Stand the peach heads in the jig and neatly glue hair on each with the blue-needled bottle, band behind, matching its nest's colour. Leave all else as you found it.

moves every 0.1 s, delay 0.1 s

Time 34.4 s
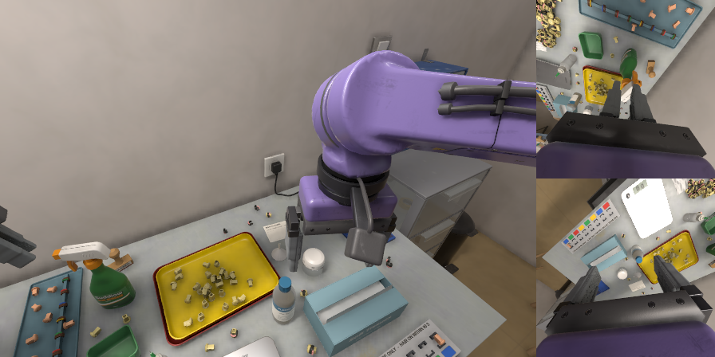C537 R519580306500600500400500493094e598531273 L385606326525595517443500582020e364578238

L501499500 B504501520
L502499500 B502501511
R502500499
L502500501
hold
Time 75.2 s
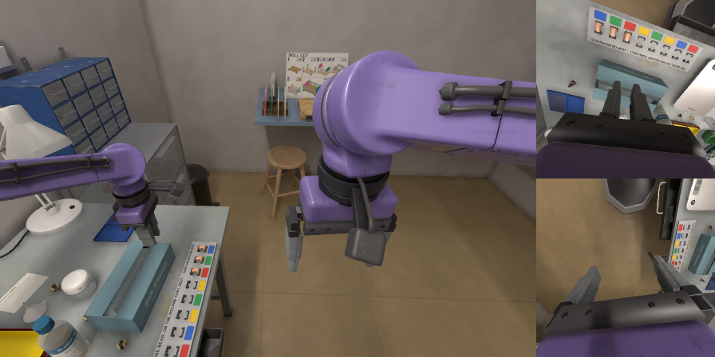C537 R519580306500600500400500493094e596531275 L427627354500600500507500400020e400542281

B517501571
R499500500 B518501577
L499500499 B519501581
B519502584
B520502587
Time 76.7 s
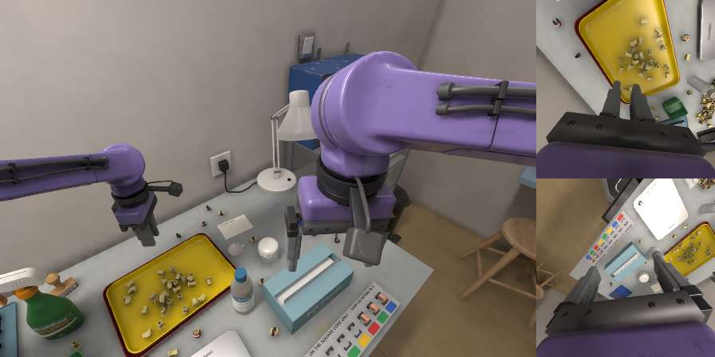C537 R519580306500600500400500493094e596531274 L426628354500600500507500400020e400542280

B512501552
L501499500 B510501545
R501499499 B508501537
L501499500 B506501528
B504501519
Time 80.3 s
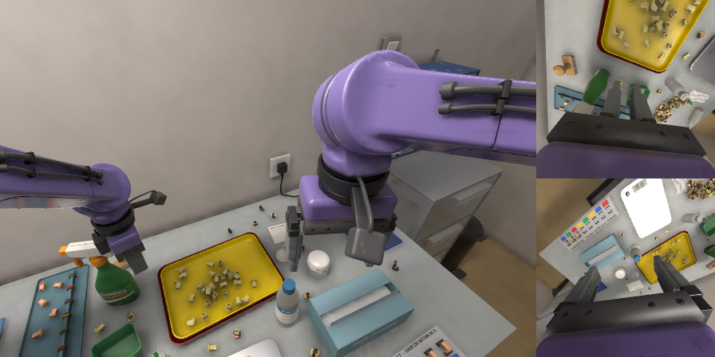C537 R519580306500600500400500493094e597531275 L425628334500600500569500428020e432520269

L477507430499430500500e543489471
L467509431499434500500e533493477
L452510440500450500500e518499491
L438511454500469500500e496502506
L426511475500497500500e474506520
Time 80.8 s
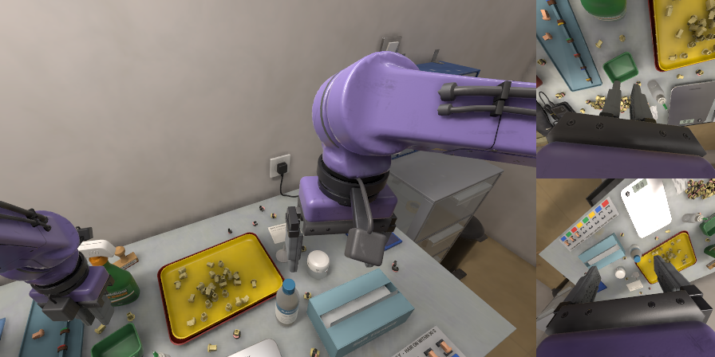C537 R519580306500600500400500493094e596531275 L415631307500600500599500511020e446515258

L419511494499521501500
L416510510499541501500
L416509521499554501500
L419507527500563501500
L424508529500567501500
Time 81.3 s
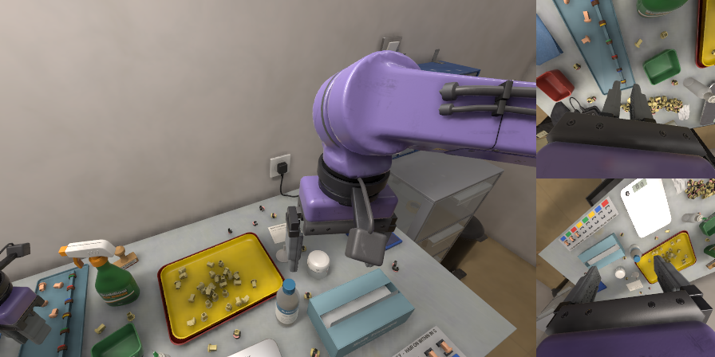C537 R519580306500600500400500493094e597531274 L386634304501600500599499489020e429518265

L436521526500561501500
L450538522500550501500
L466559515500535501500
L478571510501522501500
L487568506501513501500e467543521
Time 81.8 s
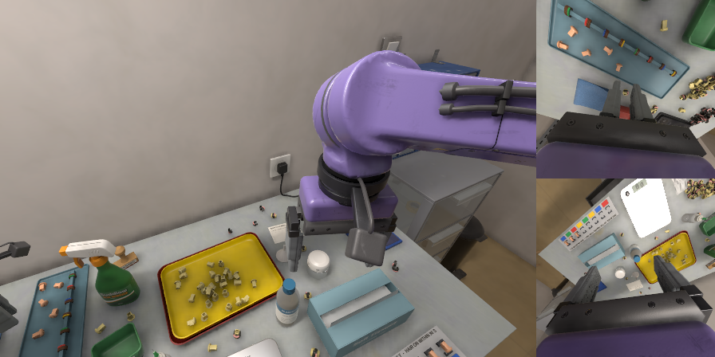C537 R519580306500600500400500493094e597531275 L363644314501600499566499425020e404530271

L492555503501508501500
L496534502
hold
hold
hold
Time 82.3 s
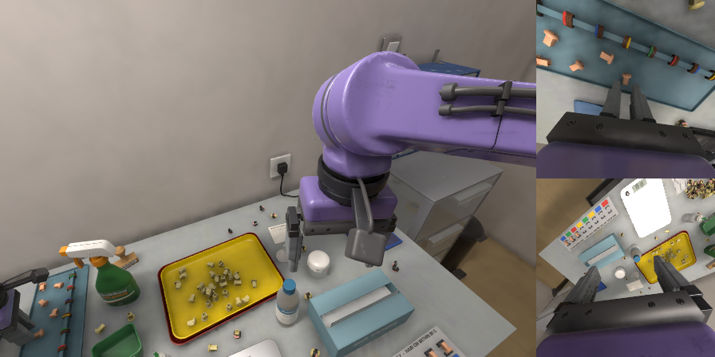C537 R519580306500600500400500493094e597531274 L359664315500600500557500418020e395543277

L500501500
hold
L500503500
L500506501
L500508501
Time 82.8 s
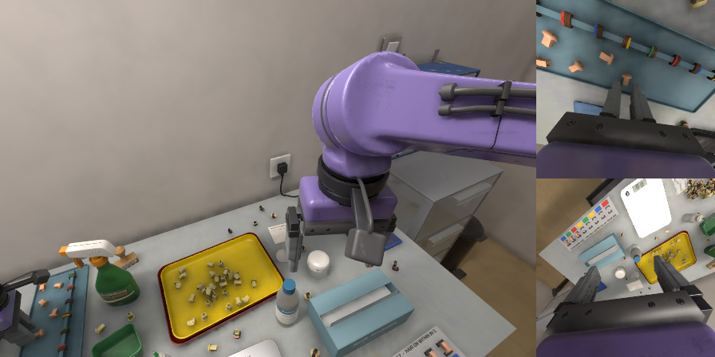C537 R519580306500600500400500493094e597531274 L359665315500600500556500417020e394543277

L500510501
L500509500
L500507500
hold
hold
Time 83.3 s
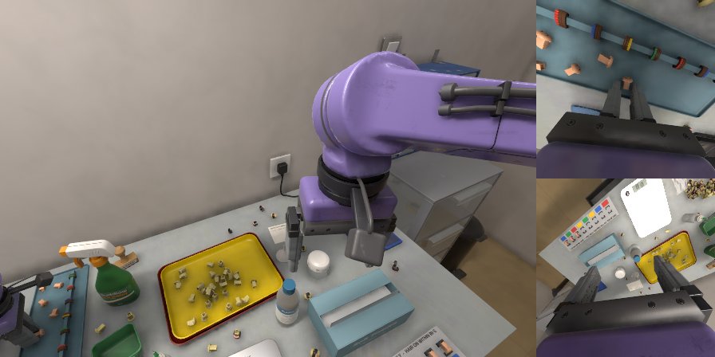C537 R519580306500600500400500493094e597531274 L359668315500600500556500417020e394546278

hold
L500500500500500500488
hold
hold
hold
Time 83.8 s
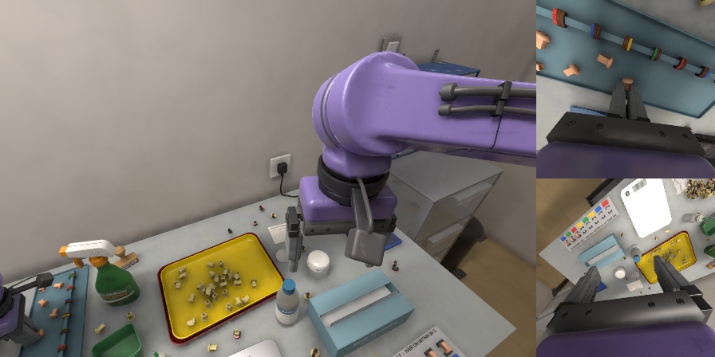C537 R519580306500600500400500493094e597531275 L359668315500600500556500417009e393546278

hold
L500500500500500500497
L500500500500500500505
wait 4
L500495500
L500490500
L500483500
L500478500
L501471500
L502465499
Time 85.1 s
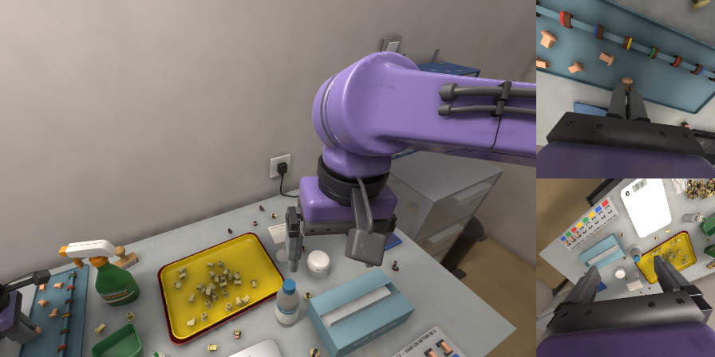C537 R519580306500600500400500493094e597531274 L359664315500600500556500417009e394543277

L503450499
L507437499
L518432498e529460473
L533437497e535460473
L550448496499505500500
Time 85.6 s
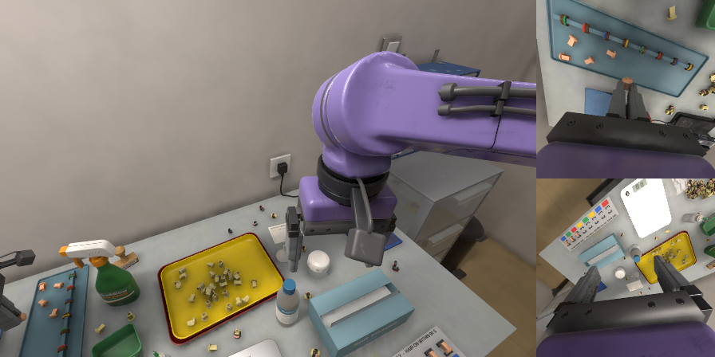C537 R519580306500600500400500493094e597531274 L361645315500600501556501417009e402531270

L564458497499511500500
L573470500499517499500
L578480504499520499500
L580488510499522499500
L580493518500522499500e531492495
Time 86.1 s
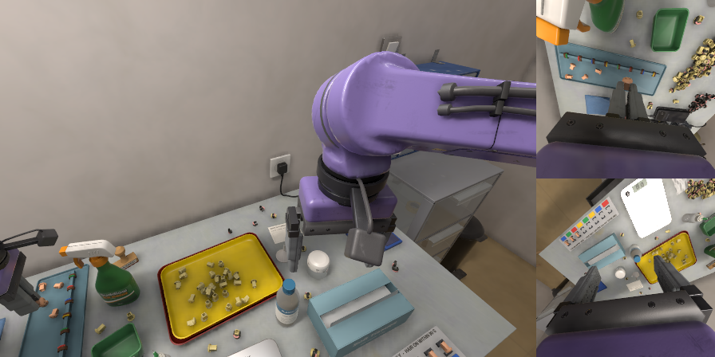C537 R519580306500600500400500493094e596531275 L384629315500600500544500410009e418519261

L579494527500523499500e526497503
L577494534500523499500e523501510
L574494541500521499500e523505518
L570495544500518499500e522509523
L560496541500512499500e520510522
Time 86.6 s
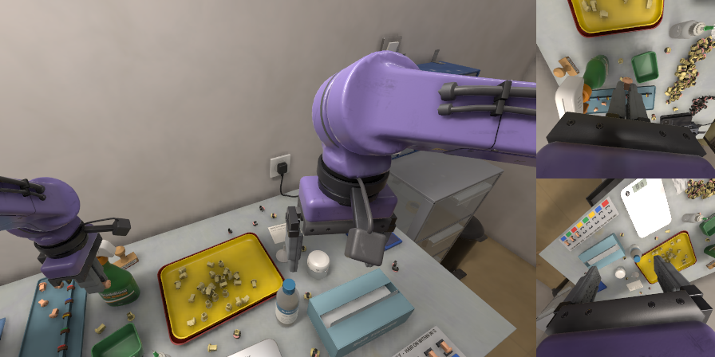C537 R519580306500600500400500493094e597531275 L414626325499600500516500401009e430517262

L546497533
L529498521
L515499511
hold
hold
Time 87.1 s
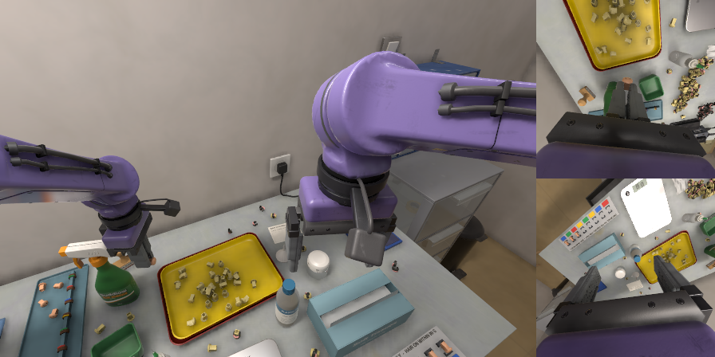C537 R519580306500600500400500493094e596531274 L431624336500600499506499400009e436520269

hold
hold
B500500498
B498500492
B496500483
B494500474
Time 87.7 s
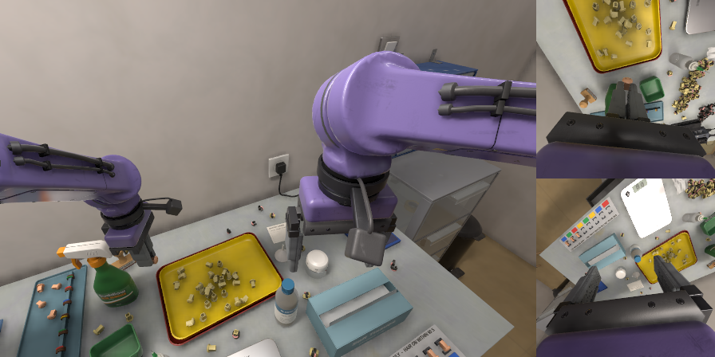C537 R519580306500600500400500493094e597531275 L431624337500600500506500400009e436520269

B492500465
L502499500 B489500456
R501500499 B487501448
B486501441
B485501435
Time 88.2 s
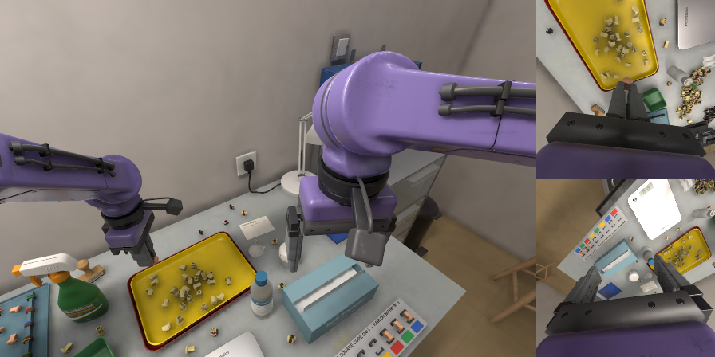C537 R519580306500600500400500493094e596531277 L432624337500600500506500400009e435520268

R501500500 L501500500 B483501429
B482501423
B481501419
R501499499 B480502415
L500500500500501500500 B479502413
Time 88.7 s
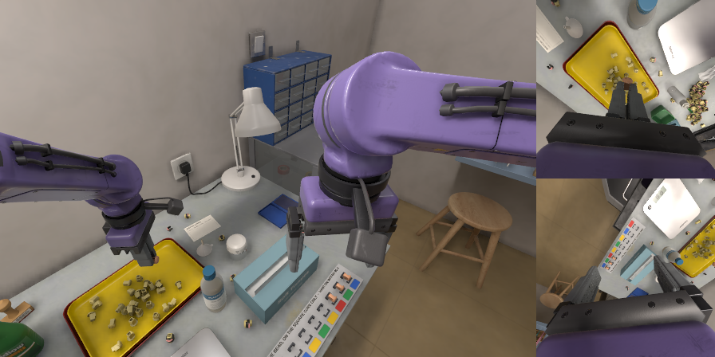C537 R519580306500600500400500493094e595531278 L432624337500600500506500400009e434520268

B479502411
B479502412
L500500500 B479502411
B479502413
B480502415
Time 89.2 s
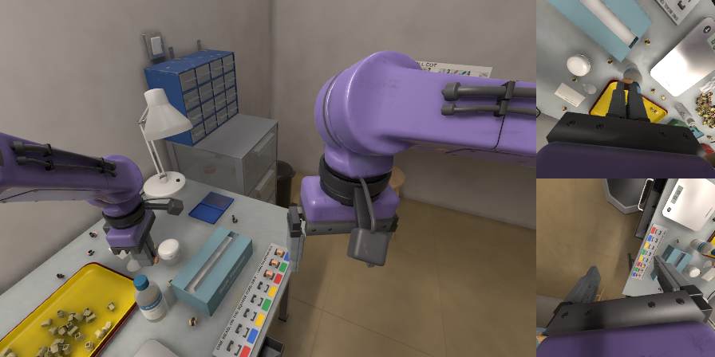C537 R519580306500600500400500493094e595531278 L432624337500600499505499400009e434520268

B481502418
B482502422
R499500500 L499500500 B482502427
B484501434
B486501440
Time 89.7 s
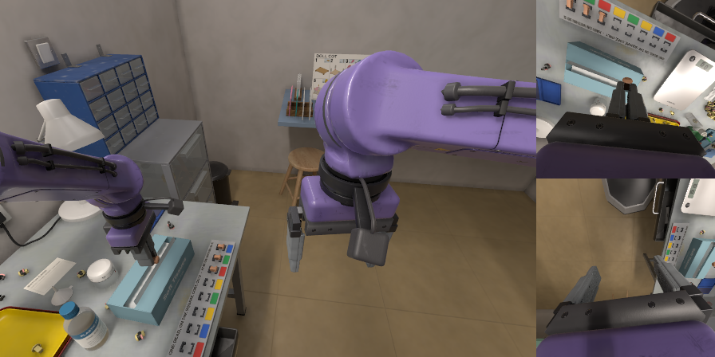C537 R519580306500600500400500493094e595531277 L432624337500600499505499400009e435520269

B488501447
L498501500 B489501453
B491501462
R499500500 B493501471
B496501480
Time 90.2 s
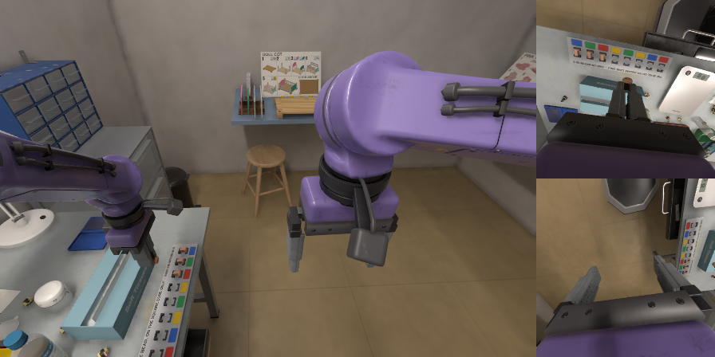C537 R519580306500600500400500493094e596531276 L431624337500600500505500400009e435520269

L499500500 B498501490
R498500501 L498500500500499500500
hold
hold
hold
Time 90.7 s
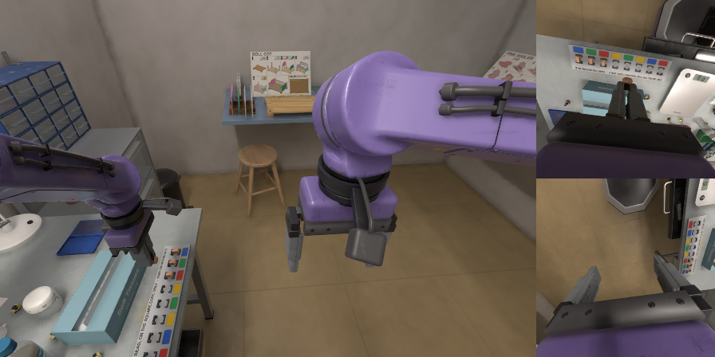C537 R519580306500600500400500493094e597531274 L431624337500600500505500400009e436520269

hold
hold
hold
L499511499 B500500500
L497524498
L495546497
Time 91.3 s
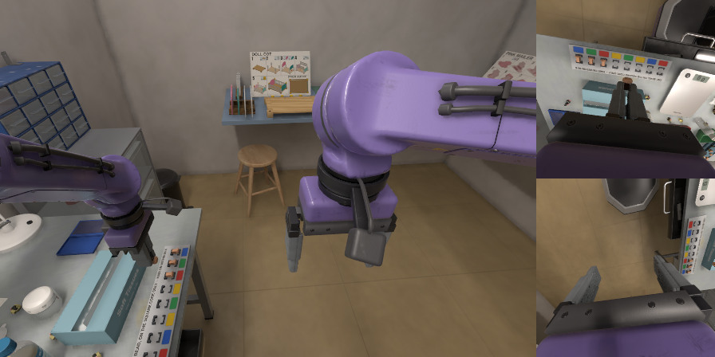C537 R519580306500600500400500493094e597531274 L431625337500600500506500400009e436520269

L492563497501499500500
L491575496
L491578496501499500500
L492568496
L494553496
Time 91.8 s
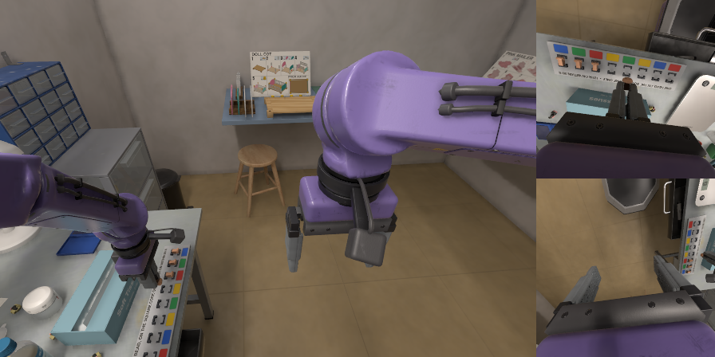C537 R519580306500600500400500493094e597531274 L429647336500600500507500400009e434529281

L496532498
hold
hold
L500501499
hold
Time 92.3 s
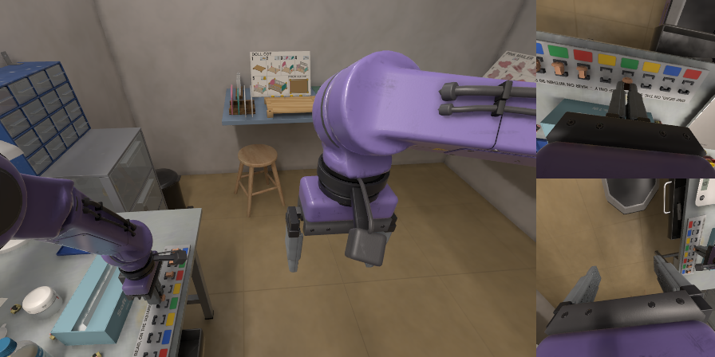C537 R519580306500600500400500493094e597531274 L427661335500600500507500400009e433537288

hold
L500504500
L500507500
L500509500
L500509500
L500508500
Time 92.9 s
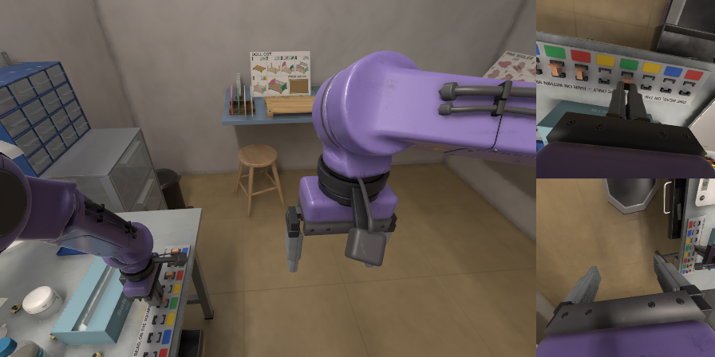C537 R519580306500600500400500493094e597531274 L427663335500600500507500400009e433538289

L500508500
L500506500
L500504500
hold
L500501500
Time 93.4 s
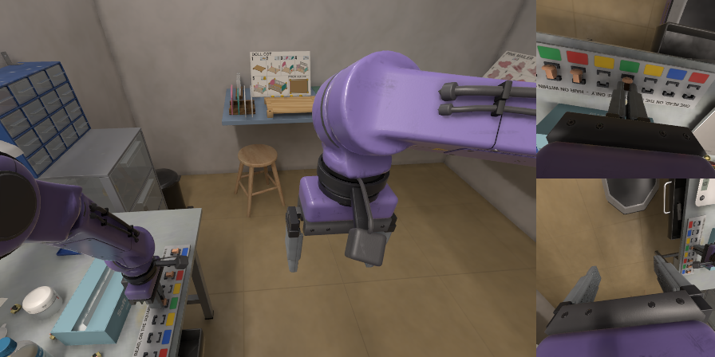C537 R519580306500600500400500493094e597531274 L427666335500600500507500400009e433540291

hold
hold
L500500500500500500511
hold
hold
hold
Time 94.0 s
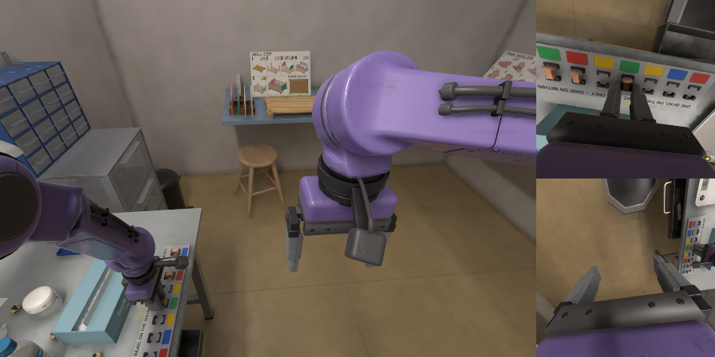C537 R519580306500600500400500493094e597531274 L427666335500600500507500400020e433540291

L500495500
L500487500
L500477500
L500470500
L500458499e499475478
L500443499
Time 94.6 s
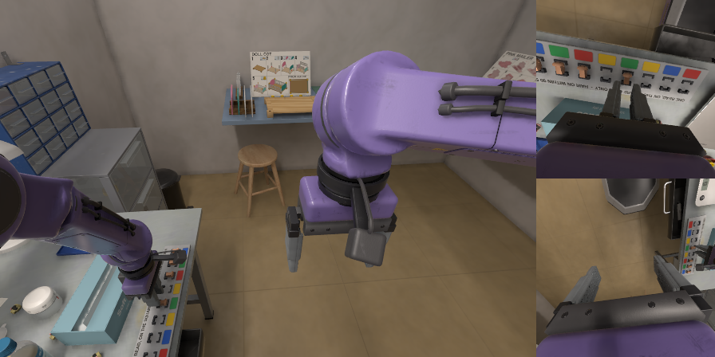C537 R519580306500600500400500493094e597531274 L427659335500600500507500400020e433536288

L500429500
L500421500
L500425500
L500438500
L500457500
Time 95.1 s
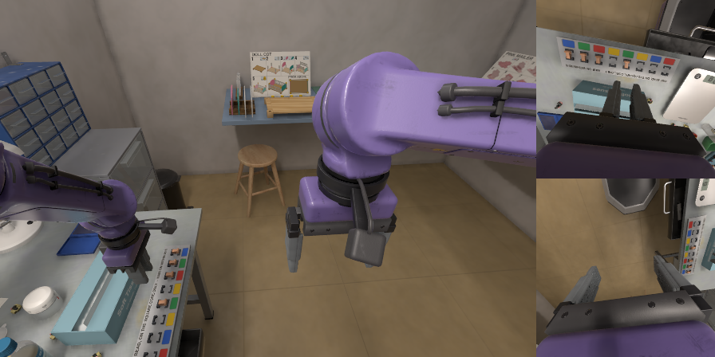C537 R519580306500600500400500493094e597531275 L427633335500600501507501400020e434523274

L499476500
hold
hold
hold
hold
B500500502
